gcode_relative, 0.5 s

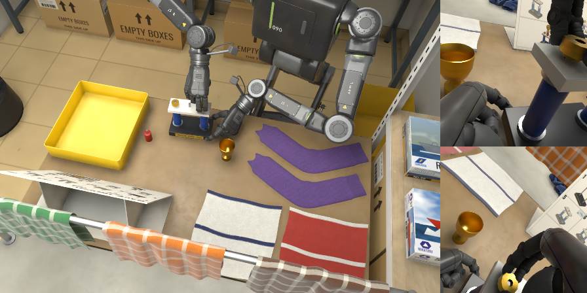R 413 -140 154, 3 1 -100, 91 41 3, 16, tips 15 30 124, 24 61 125, 6 60 125, -10 43 56, -22 41 51. L 405 -122 19, 30 -70 -64, -92 -39 0, 50, tips 15 -3 124, 15 -91 125, 6 -45 63, -10 -43 56, -22 -41 51. Base. Camera 1098 304 1173, -47 -26 -84, -50 87 1

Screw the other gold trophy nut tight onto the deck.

T1 G91 G1 X0.0 Y0.0 Z0.0 A-0.2 B-0.3 C-19.5 S1.0
T2 G91 G1 X0.0 Y0.0 Z0.0 A0.0 B0.0 C0.0 S35.4
